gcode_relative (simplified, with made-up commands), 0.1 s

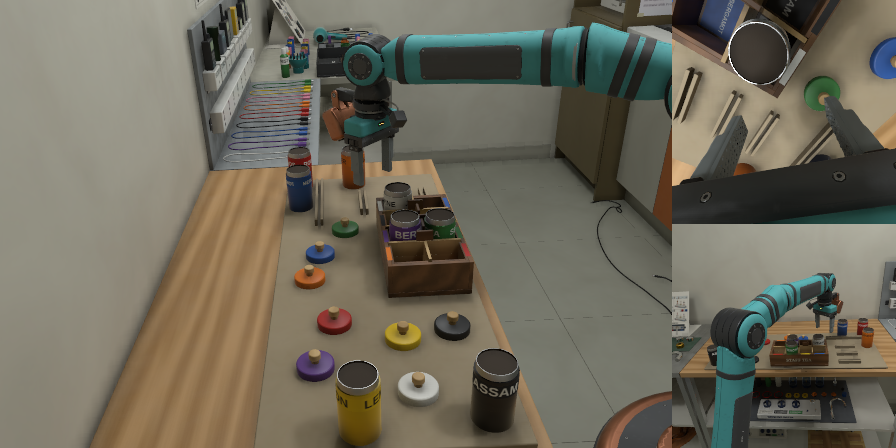R 785 -127 987, 0 -1 -100, 45 89 -1, 76. Camera 497 961 1466, 29 -84 -47, -95 -30 -5

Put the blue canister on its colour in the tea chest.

G91 G1 X23.4 Y-7.3 Z0.7
